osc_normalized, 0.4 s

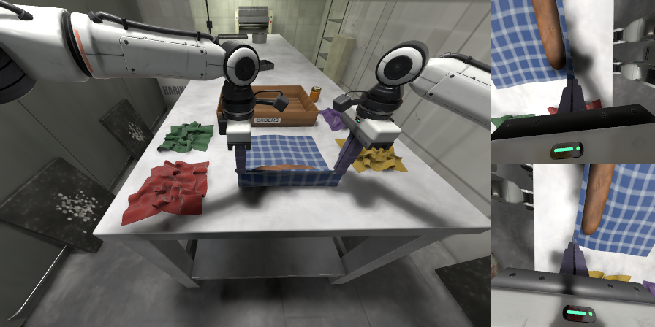R 472 -269 93, -1 0 -100, 100 2 -1, 2. L 469 13 94, 0 0 -100, -100 -1 0, 1. Base. Head 0 45. Camera 151 0 429, 71 0 -71, 0 -100 0

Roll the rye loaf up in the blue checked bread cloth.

[0.191, 0.002, -0.001, 0.000, 0.000, 0.000, 0.99, 0.188, 0.003, -0.003, 0.000, 0.000, 0.000, 1.00, 0.000, 0.000, 0.000, 0.000, 0.000]
